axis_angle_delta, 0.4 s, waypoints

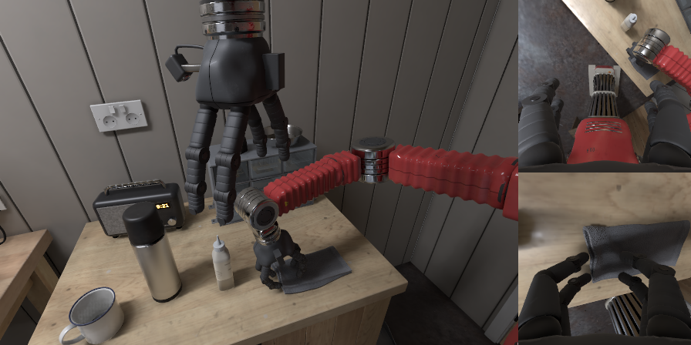R 495 -172 904, -19 -20 -96, -67 -69 27, 43, tips 18 -30 146, 18 30 146, -18 29 146, -18 -30 146. L 472 3 1295, 0 0 -100, 0 -100 0, 126, tips 18 74 147, 18 -74 147, -18 -74 147, -18 74 147. Camera 325 230 1445, 44 -76 -48, -88 -47 -5

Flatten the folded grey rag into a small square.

right position: -0.3 -0.4 2.9; rotation: 0.58 -0.81 -0.01 1.3; gripper: 3.4; thumb: 0.0 0.5 0.0; index: 0.0 -0.4 0.0; middle: 0.0 -0.5 0.0; ring: 0.0 0.4 0.0
left position: 0.0 0.0 0.0
